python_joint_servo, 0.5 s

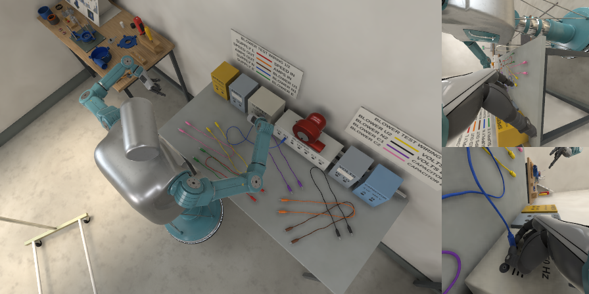R joints 53 26 -49 71 76 -49 -90, 623 -111 53, 62 8 -78, -12 99 0, 3, tips 19 34 107, 20 57 107, 6 46 62. L joints -15 69 24 96 122 -83 -133, 380 424 144, 58 -28 -77, 42 91 0, 72, tips 15 12 123, 15 -105 124, 6 -44 74. Torso joints 351. Base. Camera 23 -578 1358, 23 35 -91, 69 -72 -11
right.servo_j([0.928, 0.445, -0.849, 1.245, 1.335, -0.854, -1.564])
right.gripper.move(0.003)
right.move_thumb(0.019, 0.034, 0.107)
right.move_index(0.020, 0.057, 0.107)
right.move_middle(0.006, 0.046, 0.062)
left.servo_j([-0.262, 1.213, 0.420, 1.675, 2.135, -1.442, -2.322])
left.gripper.move(0.072)
left.move_thumb(0.015, 0.012, 0.123)
left.move_index(0.015, -0.105, 0.124)
left.move_middle(0.006, -0.044, 0.074)
torso.move(0.351)
base.move(0.000, 0.000, 0.000)

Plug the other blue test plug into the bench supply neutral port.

right.servo_j([0.830, 0.536, -0.865, 1.505, 1.100, -0.809, -1.220])
right.gripper.move(0.008)
right.move_thumb(0.021, 0.029, 0.107)
right.move_index(0.019, 0.061, 0.107)
right.move_middle(0.007, 0.046, 0.062)
left.servo_j([-0.260, 1.214, 0.417, 1.673, 2.136, -1.442, -2.323])
left.move_index(0.016, -0.106, 0.124)
